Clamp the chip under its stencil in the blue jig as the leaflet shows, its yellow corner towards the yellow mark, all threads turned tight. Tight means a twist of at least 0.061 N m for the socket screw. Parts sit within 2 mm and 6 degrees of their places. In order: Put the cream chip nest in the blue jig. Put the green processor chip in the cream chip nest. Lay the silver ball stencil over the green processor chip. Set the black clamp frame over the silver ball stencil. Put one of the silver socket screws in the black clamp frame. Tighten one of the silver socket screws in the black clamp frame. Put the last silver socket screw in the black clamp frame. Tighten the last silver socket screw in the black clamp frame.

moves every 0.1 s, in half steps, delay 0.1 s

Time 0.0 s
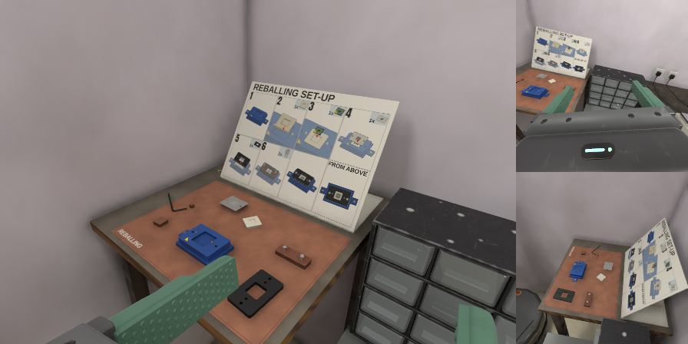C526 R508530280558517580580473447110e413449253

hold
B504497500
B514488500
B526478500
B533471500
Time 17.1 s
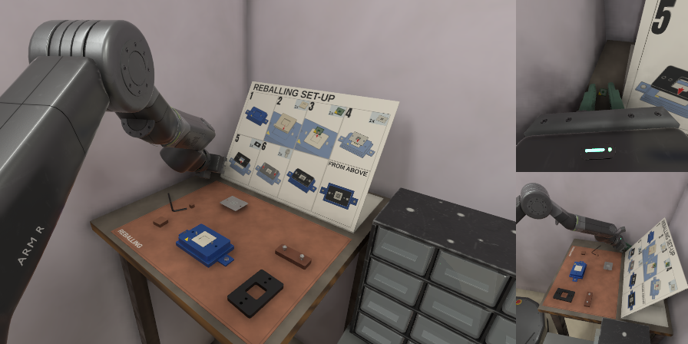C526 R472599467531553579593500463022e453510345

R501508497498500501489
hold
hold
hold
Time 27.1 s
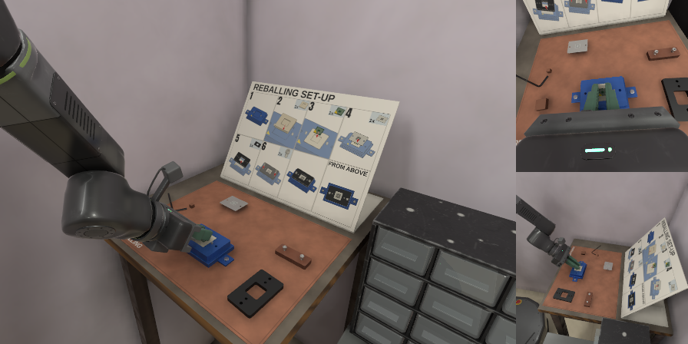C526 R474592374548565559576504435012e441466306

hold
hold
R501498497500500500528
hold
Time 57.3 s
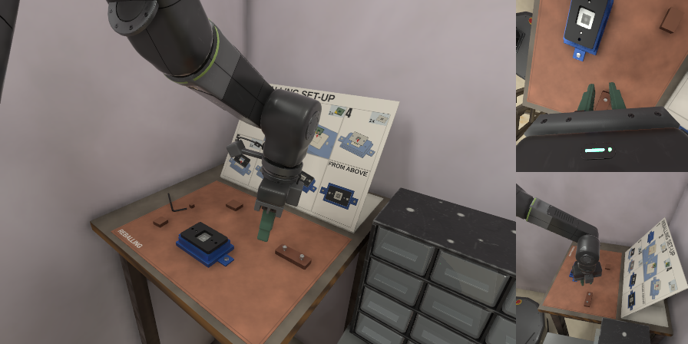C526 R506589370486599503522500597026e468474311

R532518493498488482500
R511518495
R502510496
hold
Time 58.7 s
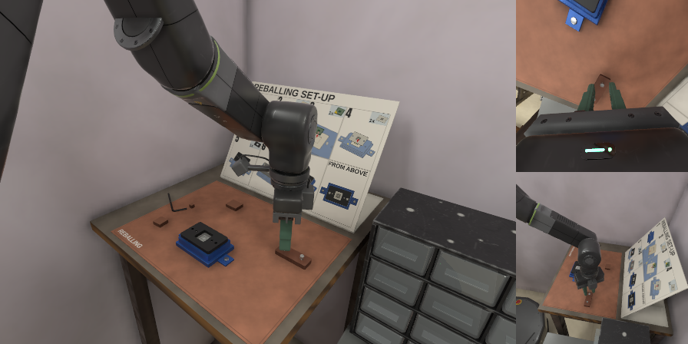C526 R514594368500600500511500599026e469476313

R499508498
R499510498
R501510497
R499506498
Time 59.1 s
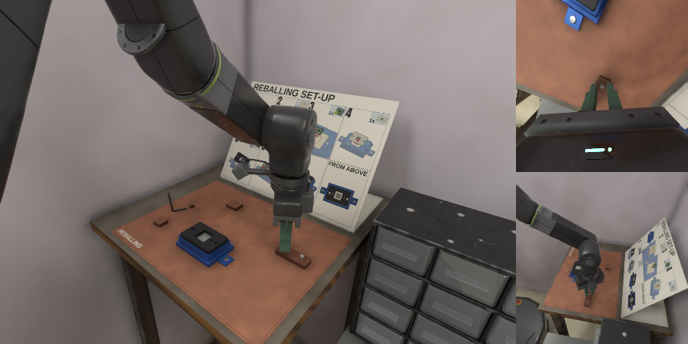C526 R514596369500600500511500599018e469477314

R499504498
hold
hold
R501498497500500500482
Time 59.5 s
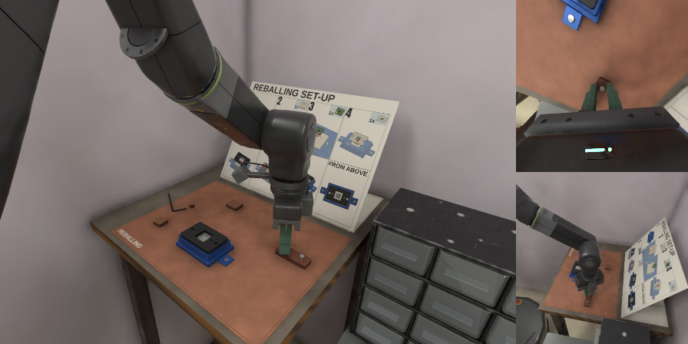C526 R514597369500600500511500599018e470478315

hold
hold
hold
hold
hold
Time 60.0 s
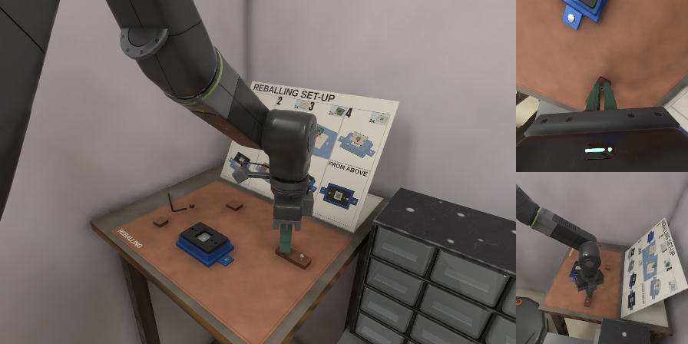C526 R514597369500600500511500599007e470478315

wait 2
R499490498
R499478498500496500500
R492462496500472500500
R483454492500444500500
R477462487500420500500
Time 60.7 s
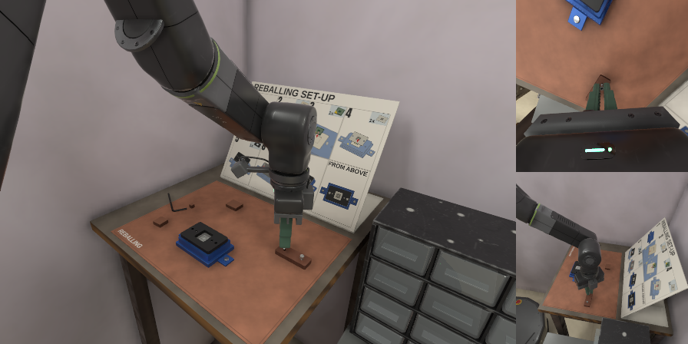C526 R513593368500600500502500600007e468475313

R474476486500406500500
R475486488500402500500
R476490489500400500500
R479494490500400500500
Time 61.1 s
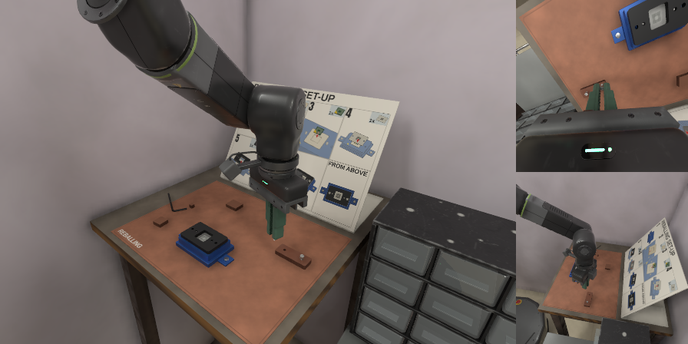C526 R508587366500600500439500579007e464471308

R477496491501400502500
R478498493499400503500
R479498494500400500500
R479498497500400500500
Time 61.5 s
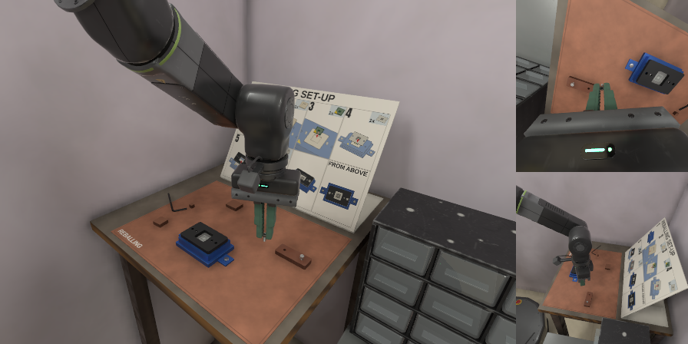C526 R503586365499600500401499515007e462469307

R479498497500400500500
R479498497500400500500
R477498498500400500500
R477498501501400502500
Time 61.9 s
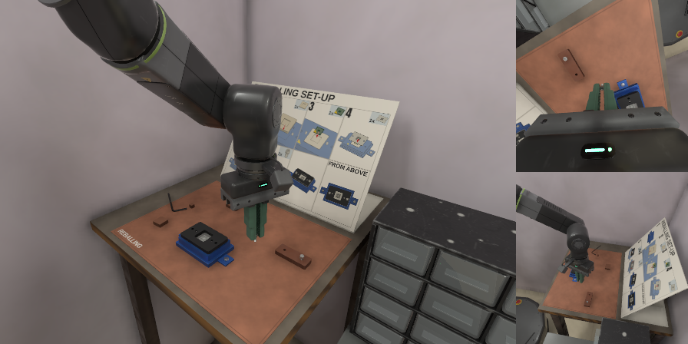C526 R499586365500600499419500442007e459468306

R475498502501398502500
R473498503503398501500
R472498504502400499500
R471498503500400500500
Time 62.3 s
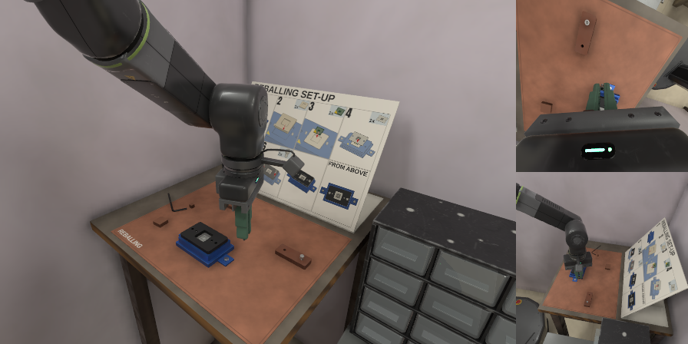C526 R493586366500600500483500401007e457467306

R469498504500400500500
R468498502501400502500
R467498501501402502500
R469500501501414502500
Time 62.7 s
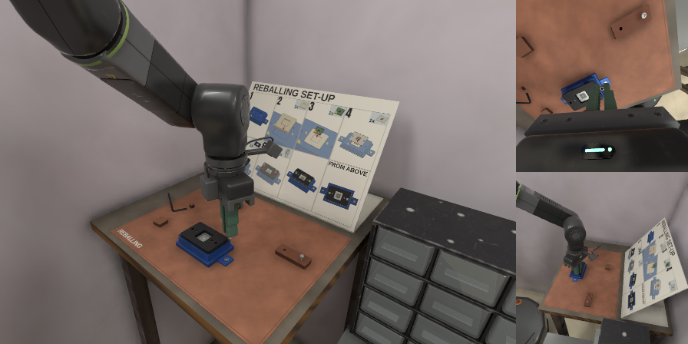C526 R486586367500600500556500417007e453467306

R474502501500430500500
R483506499500452500500
R491510497501472502500
R496506498501486502500
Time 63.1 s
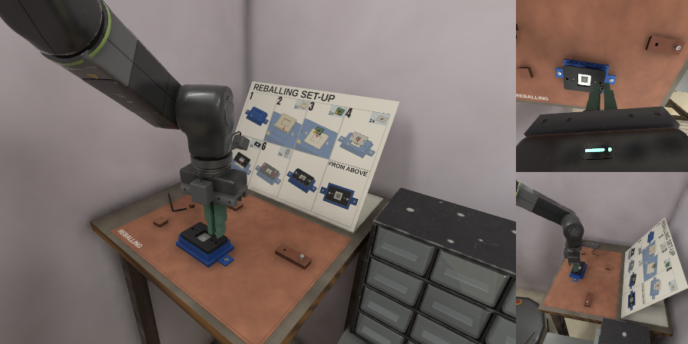C526 R481587367500600500591500458007e451466306

R499500498
hold
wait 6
R499500498
R497502499
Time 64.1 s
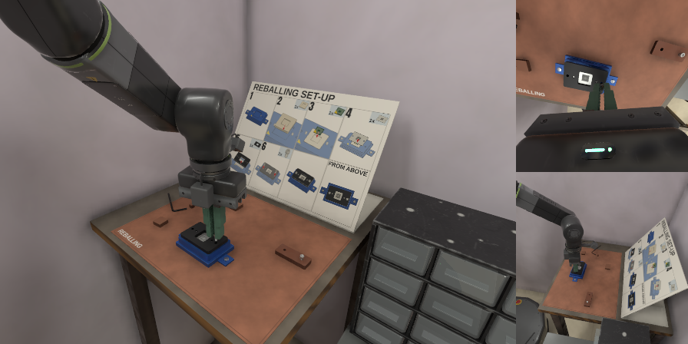C526 R480588367499600500593501463007e451467306

R498504501
R500504500
R501502497
R499502496
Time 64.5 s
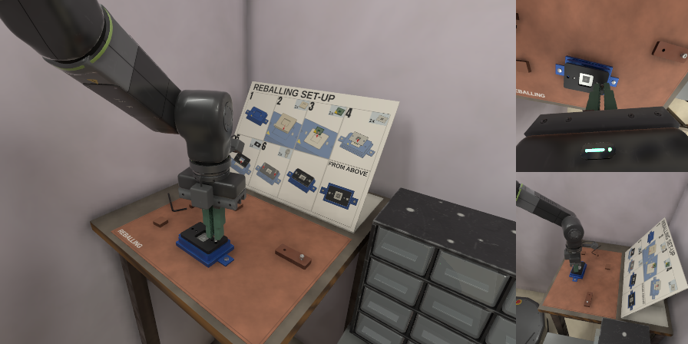C526 R480589368499600500593501463007e451467307

R499504496
R501504497
hold
hold
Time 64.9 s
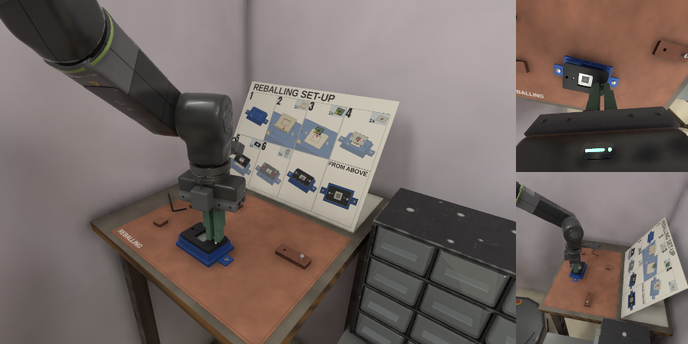C526 R480590368499600500593501463007e451468308

hold
R499502498
R498504497
R498504497
R501502497
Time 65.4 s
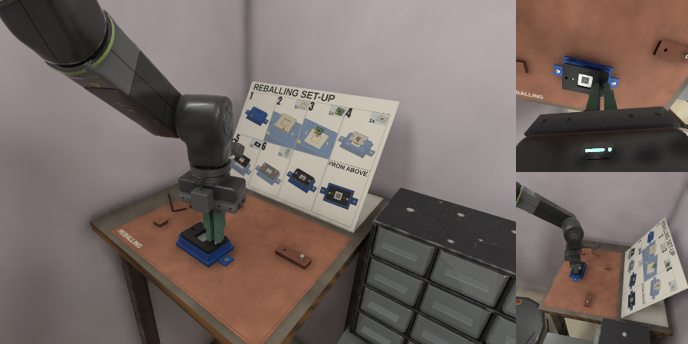C526 R480591368499600500593501463007e451468308

R501502497
R501502497
R499502498
R499502498
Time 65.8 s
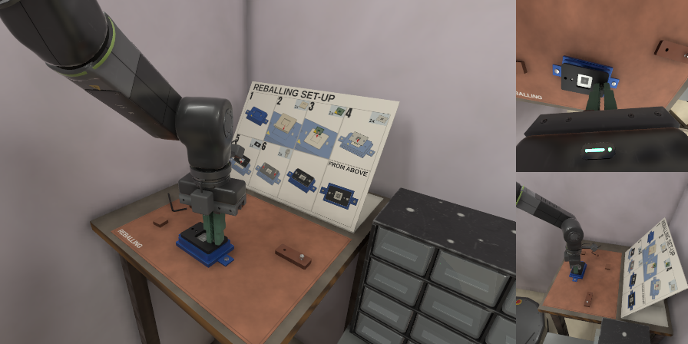C526 R480592367499600500593501463007e451468308

hold
hold
hold
R499500498499528498500
